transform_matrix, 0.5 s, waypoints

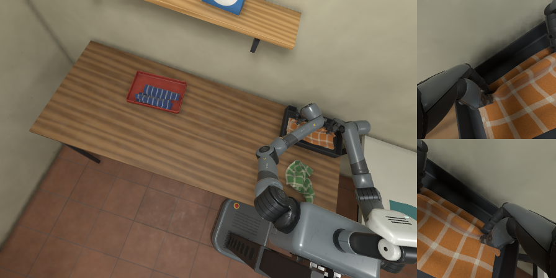R 709 -134 41, -24 7 -97, 97 8 -23, 0, tips 16 34 124, 24 50 125, 6 51 125, -14 43 56. L 692 59 42, -23 -12 -97, -97 -8 24, 0, tips 16 -35 125, 24 -51 125, 6 -51 126, -14 -43 56. Base. Camera -58 499 1146, 35 2 -94, 37 -92 11
right matrix: -0.062 0.970 -0.237 0.709 0.994 0.081 0.072 -0.134 0.089 -0.231 -0.969 0.041; gripper: 0.000; thumb: 0.016 0.034 0.124; index: 0.024 0.050 0.125; middle: 0.006 0.051 0.125; ring: -0.014 0.043 0.056
left matrix: 0.103 -0.967 -0.231 0.692 -0.990 -0.076 -0.120 0.059 0.099 0.241 -0.965 0.042; gripper: 0.000; thumb: 0.016 -0.035 0.125; index: 0.024 -0.051 0.125; middle: 0.006 -0.051 0.126; ring: -0.014 -0.043 0.056
base: 0.000 0.000 0.000

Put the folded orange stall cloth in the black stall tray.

right matrix: -0.059 0.961 -0.270 0.715 0.995 0.078 0.062 -0.134 0.081 -0.265 -0.961 0.038; thumb: 0.017 0.046 0.121; index: 0.023 0.043 0.123; middle: 0.006 0.045 0.123; ring: -0.013 0.042 0.057
left matrix: 0.106 -0.960 -0.260 0.697 -0.990 -0.076 -0.122 0.060 0.098 0.271 -0.958 0.039; thumb: 0.017 -0.048 0.121; index: 0.023 -0.044 0.123; middle: 0.006 -0.046 0.123; ring: -0.013 -0.042 0.057
